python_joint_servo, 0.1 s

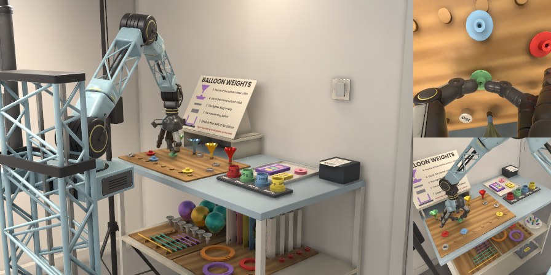R joints -9 41 9 93 -8 47 -39, 757 192 41, 0 0 -100, 50 87 0, 10, tips 0 -20 158, 30 119 162, 0 14 160, -30 119 162. Torso joints 451. Camera -1037 -1296 584, 79 57 -20, 58 -81 -1
arm.servo_j([-0.158, 0.712, 0.159, 1.622, -0.141, 0.815, -0.676])
arm.gripper.move(0.010)
arm.move_thumb(0.000, -0.020, 0.158)
arm.move_index(0.030, 0.119, 0.162)
arm.move_middle(0.000, 0.014, 0.160)
arm.move_ring(-0.030, 0.119, 0.162)
torso.move(0.451)

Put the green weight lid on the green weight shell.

arm.servo_j([-0.131, 0.682, 0.166, 1.643, -0.143, 0.829, -0.730])
arm.gripper.move(0.000)
arm.move_thumb(0.000, -0.015, 0.156)
arm.move_index(0.030, 0.113, 0.166)
arm.move_middle(0.000, 0.006, 0.156)
arm.move_ring(-0.030, 0.112, 0.167)
